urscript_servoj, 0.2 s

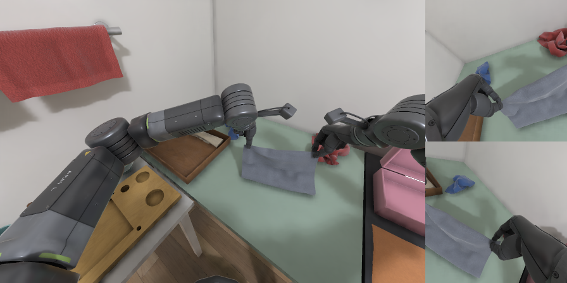R joints 79 54 -49 113 61 -89 54, 539 -232 924, 0 14 -99, 100 -5 -1, 0, tips 17 40 123, 18 54 124, 7 45 63, -11 43 56, -22 42 51. L joints 98 18 -74 98 56 -89 76, 554 -23 924, -1 -14 -99, -100 4 0, 0, tips 15 -37 125, 17 -51 125, 6 -45 63, -10 -43 56, -22 -42 51. Torso joints 174. Base. Head 12 32. Camera 171 17 1262, 73 17 -66, 20 -98 -4
servoj([1.3875, 0.9369, -0.8622, 1.9778, 1.0690, -1.5513, 0.9432]) # right
rq_move(255) # right
set_thumb([0.017, 0.040, 0.123]) # right
set_index([0.018, 0.054, 0.124]) # right
set_middle([0.007, 0.045, 0.063]) # right
set_ring([-0.011, 0.043, 0.056]) # right
set_little([-0.022, 0.042, 0.051]) # right
servoj([1.7094, 0.3177, -1.2957, 1.7145, 0.9728, -1.5478, 1.3219]) # left
rq_move(255) # left
set_thumb([0.015, -0.037, 0.125]) # left
set_index([0.017, -0.051, 0.125]) # left
set_middle([0.006, -0.045, 0.063]) # left
set_ring([-0.010, -0.043, 0.056]) # left
set_little([-0.022, -0.042, 0.051]) # left
set_torso([0.174])
set_base([0.000, 0.000, 0.0000])
set_head([0.2021, 0.5502])

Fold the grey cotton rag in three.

servoj([1.3593, 0.9048, -0.8842, 1.9039, 1.0209, -1.4941, 0.9055]) # right
set_thumb([0.017, 0.057, 0.116]) # right
set_index([0.019, 0.039, 0.117]) # right
set_ring([-0.011, 0.043, 0.055]) # right
set_little([-0.021, 0.041, 0.051]) # right
servoj([1.6770, 0.3040, -1.3139, 1.6375, 0.9367, -1.4852, 1.2777]) # left
set_thumb([0.017, -0.062, 0.115]) # left
set_index([0.022, -0.027, 0.115]) # left
